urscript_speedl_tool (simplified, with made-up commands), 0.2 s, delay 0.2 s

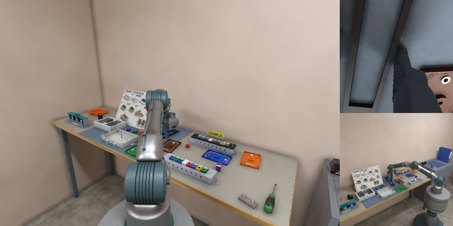R -29 585 1212, 8 99 -8, 69 -12 -71, 69. Base. Camera 597, 0 32 95, 100 0 0

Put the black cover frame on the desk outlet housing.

speedl(in_tool([0.000, -0.008, -0.008, 0.00, 0.00, 0.00]), a=5)
rq_move(80)
set_base([0.000, 0.000, 0.00])
